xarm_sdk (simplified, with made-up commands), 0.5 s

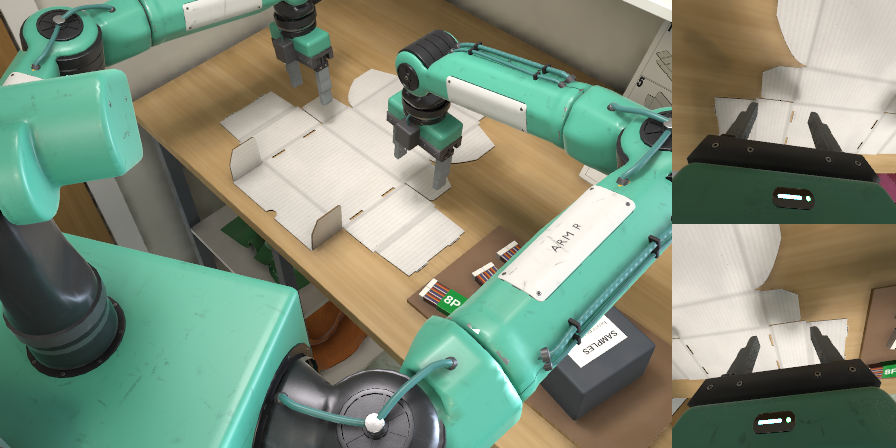R 634 -131 68, 4 8 -100, -50 -86 -9, 75. L 772 105 68, -6 -9 -99, -50 -86 10, 75. Base. Camera -168 -353 909, 59 28 -76, 33 -94 -9
right.set_servo_cartesian([634.0, -130.9, 68.1, -174.6, 0.2, -30.0])
right.set_gripper_position(582)
left.set_servo_cartesian([771.8, 104.7, 68.0, 174.2, 0.3, -30.2])
left.set_gripper_position(579)
base.move(0.0, 0.0, 0.0)

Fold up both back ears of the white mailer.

right.set_servo_cartesian([641.1, -135.9, 65.4, -175.1, -0.2, -30.0])
left.set_servo_cartesian([780.1, 101.2, 64.9, 175.2, -0.3, -30.0])
base.move(0.1, -0.1, 0.0)
